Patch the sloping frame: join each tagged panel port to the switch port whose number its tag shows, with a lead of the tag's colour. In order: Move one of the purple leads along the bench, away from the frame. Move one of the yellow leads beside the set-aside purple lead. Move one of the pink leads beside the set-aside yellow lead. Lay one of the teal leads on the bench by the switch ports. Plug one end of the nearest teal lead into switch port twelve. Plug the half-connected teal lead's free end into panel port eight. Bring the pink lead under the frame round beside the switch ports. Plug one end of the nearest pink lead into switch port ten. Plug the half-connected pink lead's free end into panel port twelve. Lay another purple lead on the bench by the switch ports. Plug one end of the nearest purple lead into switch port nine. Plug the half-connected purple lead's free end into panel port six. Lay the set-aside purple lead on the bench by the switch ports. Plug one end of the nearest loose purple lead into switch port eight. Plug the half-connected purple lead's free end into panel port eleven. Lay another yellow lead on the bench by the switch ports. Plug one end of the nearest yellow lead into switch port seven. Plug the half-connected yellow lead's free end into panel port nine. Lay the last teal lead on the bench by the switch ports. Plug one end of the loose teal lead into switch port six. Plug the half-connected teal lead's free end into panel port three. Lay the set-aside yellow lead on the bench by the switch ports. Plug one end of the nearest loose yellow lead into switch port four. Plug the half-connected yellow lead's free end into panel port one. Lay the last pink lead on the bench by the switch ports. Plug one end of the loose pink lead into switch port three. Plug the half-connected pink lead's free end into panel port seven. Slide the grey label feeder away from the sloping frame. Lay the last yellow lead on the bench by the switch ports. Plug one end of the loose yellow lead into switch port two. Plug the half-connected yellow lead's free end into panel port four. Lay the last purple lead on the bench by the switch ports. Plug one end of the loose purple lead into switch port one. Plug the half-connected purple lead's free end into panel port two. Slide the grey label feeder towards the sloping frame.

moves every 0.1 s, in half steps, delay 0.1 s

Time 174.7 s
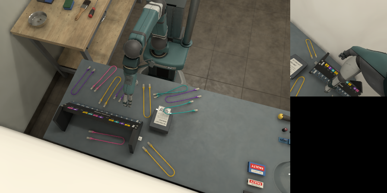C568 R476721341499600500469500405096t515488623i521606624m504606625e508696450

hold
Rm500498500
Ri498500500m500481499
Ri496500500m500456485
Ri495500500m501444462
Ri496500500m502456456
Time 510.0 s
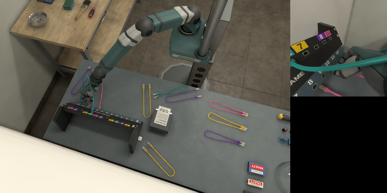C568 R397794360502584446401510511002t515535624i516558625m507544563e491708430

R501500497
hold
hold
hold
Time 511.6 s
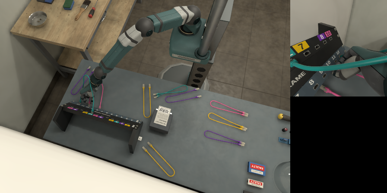C568 R397795360501583444401509512008t515531624i515563625m507543569e491707430

R506504513471516514500m499500502
R506506513469516514500
R505506511468514513500m499500503
R507506510472512511500m500500503
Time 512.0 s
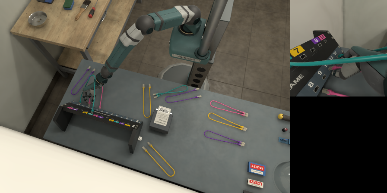C568 R398795361487570430402504522009t514530625i515564625m506544571e492704431

R506504508479508508500m500500504
R503504505486504504500m500500503
R501504502495502503500m500500503
hold
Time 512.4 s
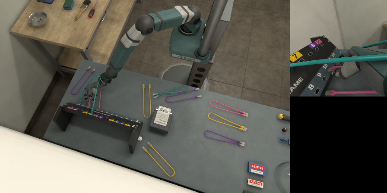C568 R398795363479558421404502527008t514530625i515564625m506543574e491705431

Rt501505500i500497500m500501500
Rt500506500i500496500
Ri500496500m500500499
Rt500506500i500495500
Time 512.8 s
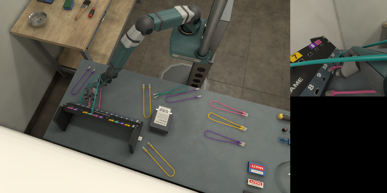C568 R398795363478556421404501528004t515533625i515562625m506544575e491705431

Rt500505500i500495500
Rt500500499
Rt500503499i500499500
Rt501508498i501494498m500500499
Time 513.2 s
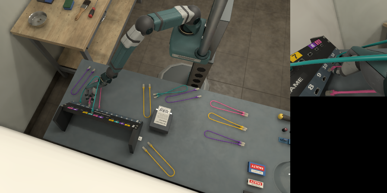C568 R398795363478557421404501528000t515537625i516558626m506543575e491705431

Rt501512497i501491497m500500497
Rt501510498i501492498
Rt501510497m500500497
R501500497t501510497i501491497m500500497
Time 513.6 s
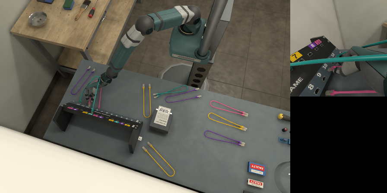C568 R398795363478557421404501528000t515538625i516557626m506543572e491705431

R502496495t501512496i502489496m500500497
R502496490t501513496i502488496m500500497
R504494489499498498500
R502496490m500500497
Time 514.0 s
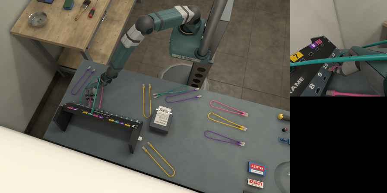C568 R399795362478557421404502528000t514539625i516557626m506544570e492705431

R500498491
R498502490
R498502490m500500497
R498502490
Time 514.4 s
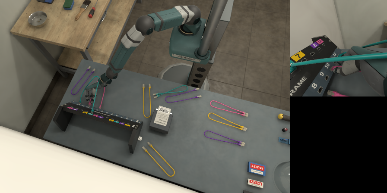C568 R399794361479557420404503527000t513539625i516557626m506544567e492705430

R499502489
Rt503513496m500501498
hold
hold
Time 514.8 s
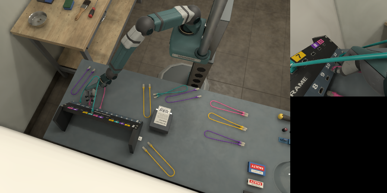C568 R399794360479557420404503527000t513539625i516556626m506544565e492706430

hold
R500500496
R502498499
R502498499
